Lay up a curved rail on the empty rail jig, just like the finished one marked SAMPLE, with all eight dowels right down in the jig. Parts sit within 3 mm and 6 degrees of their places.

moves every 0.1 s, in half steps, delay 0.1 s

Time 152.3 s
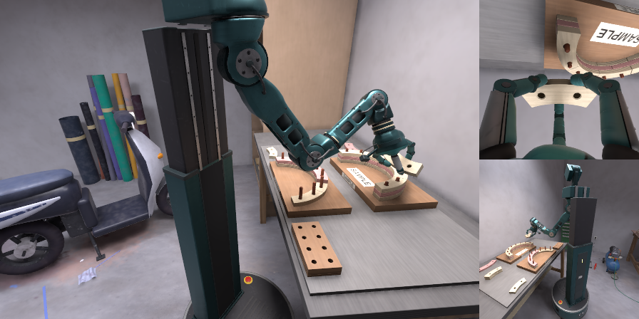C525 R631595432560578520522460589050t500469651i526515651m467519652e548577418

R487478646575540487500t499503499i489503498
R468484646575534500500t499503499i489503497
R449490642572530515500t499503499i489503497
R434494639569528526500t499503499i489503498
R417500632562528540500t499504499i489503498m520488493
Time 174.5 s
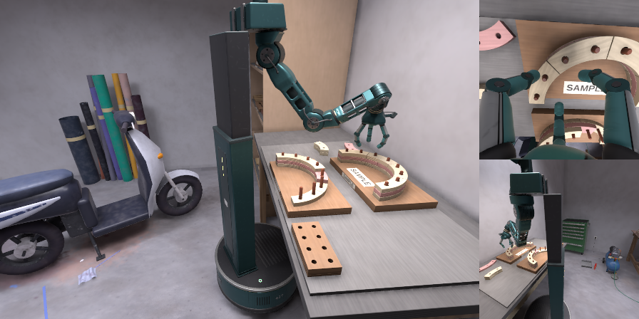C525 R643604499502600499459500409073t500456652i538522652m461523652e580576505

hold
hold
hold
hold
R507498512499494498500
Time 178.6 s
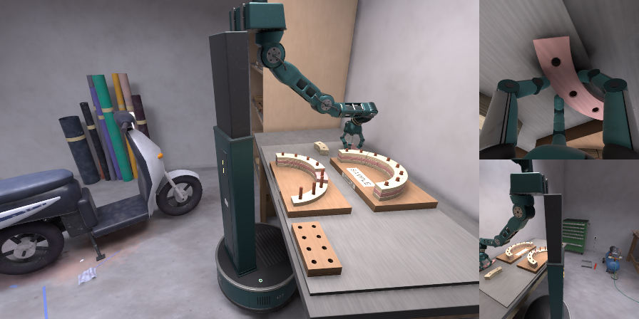C525 R651636559500600500551500414045t500474649i536521652m479512649e596564534

R497478500t501498500i487492496m500507500
R496452495500496500500t501505498i480488492m509501497
R498430488499492496500t501512496i475485489m518497494
R522414476501486473500t501515495i471483486m522494492
R555406462502478446500t501515495i470482485m522494492
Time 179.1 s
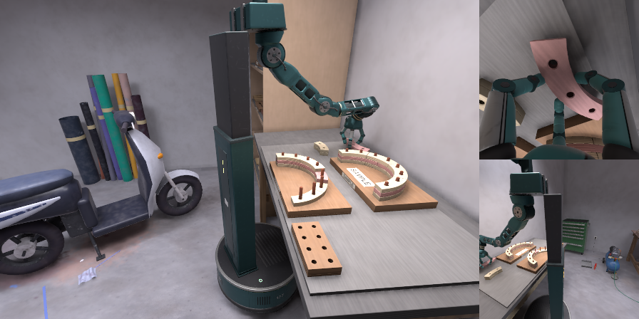C525 R651624558504600500554498416050t500468651i532519652m473516650e592568533

R582390439496468423500t501512496i473484488m521496493
R593376417484462409500t501509497i475485490m517499495
R578374393470464411500t501507498i477486491m514501496
R552384375456468422500t501505499i478487492m512502497
R518410360444474440500t501504499i479487492m511503497
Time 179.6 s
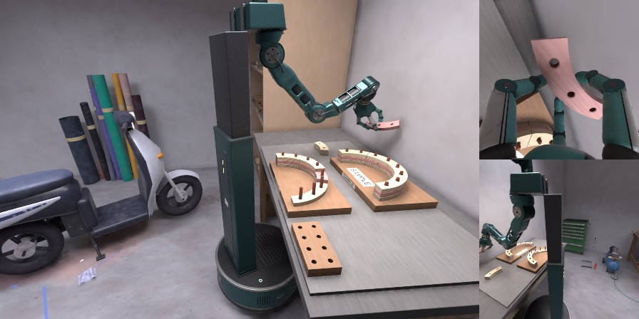C525 R673593536570572500557445440048t500470650i533519652m475515650e585575524

R492436347437480456500t501504499i481488493m510504498
R465462336433486475500t501503499i481488493m509505498
R444474330429490489500t501502499i482489493m509505498
R423484330427494503500i482489494m508505499
R406490331429496515500t501502499i482489494m508504499
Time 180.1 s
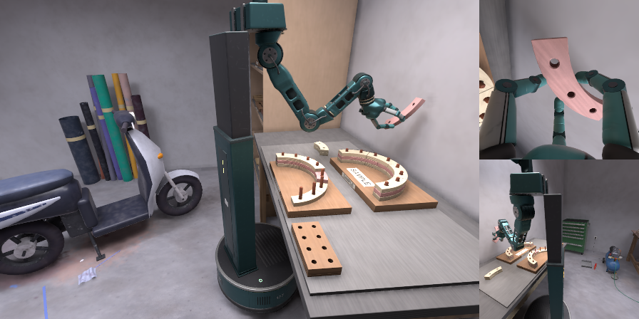C525 R668579497588544483543410489049t500470651i533519652m474515650e576581516

R384500333432498531500t501503499i481488493m509504499
R368508339436498545500t501504499i480487492m510504498
R351520356446494560500t501504499i480487492m511504498
R334530373459488573500t501504499i480488492m510504498
R317548400477482585500t501503499i481488492m510504498
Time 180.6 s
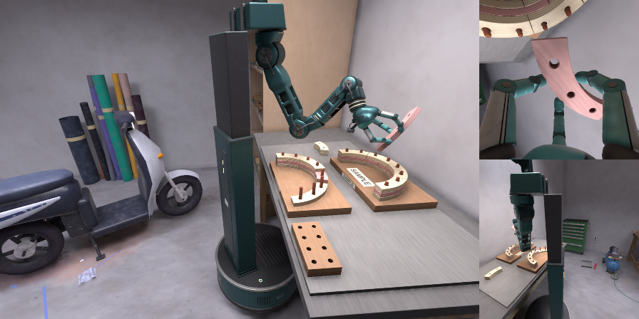C525 R631580451571558460570444544049t500470650i533519652m474515650e562585505

R305564429494474593500t501503499i481488493m510504498
R302582465518466597500t501503499i481488493m509504498
R306592493537460591500t501503499i481488493m510504498
R337582501543456573500t501503499i481488493m510504498
R373564494539456550500t501503499i481488492m510504498
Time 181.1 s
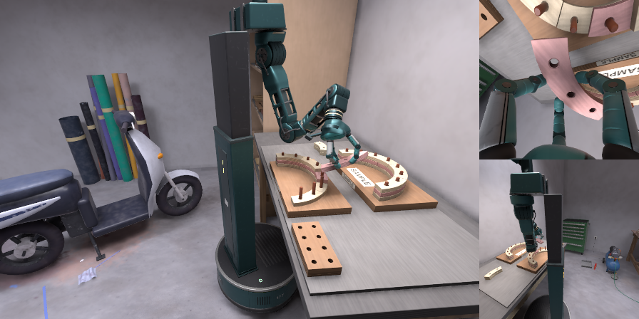C525 R583599439522595479575497566049t500470650i533519652m474515650e552587500

R421540474523464528500t501503499i481488492m510504498
R458520459508472509500t501503499i481487492m510504498
R481506464501480502500t501503499i480487492m510504498
R491500479498490501500t501504499i479487492m511504498
R496500493498496501500t501504499i480487492m511504498
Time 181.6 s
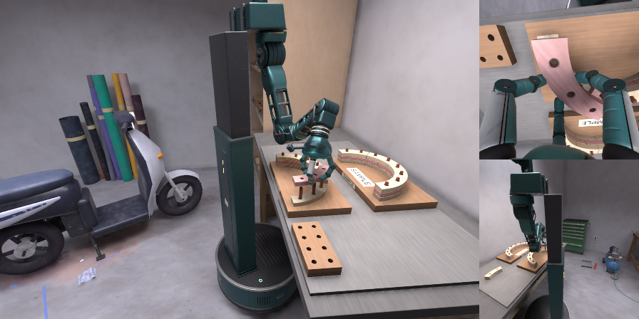C525 R562608432500600501551499586049t500470650i533519651m474515650e546587496

Rt501504499i480487492m511504498
Rt501504499i480487492m511504498
Rt501503499i480487492m510504498
Rt501503499i480487492m510504498
R500504497t501503499i481487493m510504498
R500510497499502498500t501503499i481487493m510504498
